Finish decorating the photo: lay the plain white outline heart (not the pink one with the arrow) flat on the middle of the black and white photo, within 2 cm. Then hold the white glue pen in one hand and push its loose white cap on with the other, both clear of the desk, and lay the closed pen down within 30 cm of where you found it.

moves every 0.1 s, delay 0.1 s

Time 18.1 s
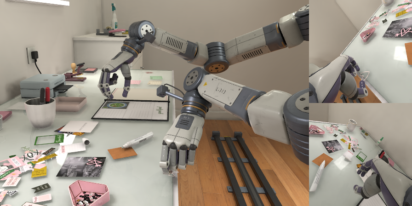C517 R469558469506599487411500455033t515523624i523571625m506571625r490540566l478539560e557535522 L511585398497600494545507589018t517476607i517430608m506456575r490460567l478461559e562537349

hold
hold
hold
L500502500
L500504500e498495500
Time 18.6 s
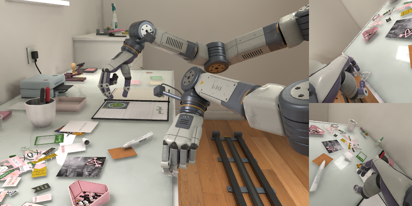C517 R469558469506599487411500455033t515523624i523571625m506571625r490540566l478539560e557535522 L511585398497600494543507590018t517476607i517430608m506456575r490460567l478461559e560533350

L499506499e497493500
L499505499e496493502
L499506500500500499500e498495500
L500505500e498495501
Le498497501
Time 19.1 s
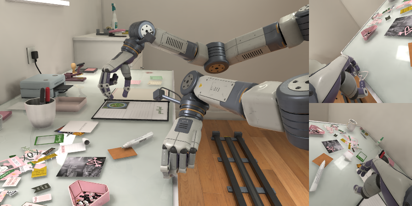C517 R469558469507599487411500455033t515523624i523571625m506571625r490540566l478539560e557535522 L511588398497600494543507590018t517476607i517430608m506456575r490460567l478461559e559531350

hold
hold
hold
hold
Lt500495500i500505500
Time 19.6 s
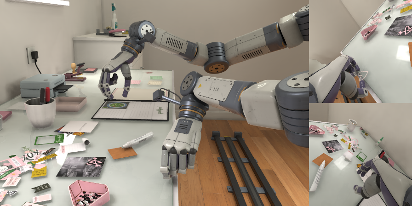C517 R469558469506599487411500455033t515523624i523571625m506571625r490540566l478539560e557535522 L511588398497600494543507590018t517476607i517430608m506456575r490460567l478461559e559530350

hold
Lt500499500i500501500r500500499
Lt500499499i500501499m500500497r500500497l501500499
Ll501500497
L500501500i500501500m500500497r500500497
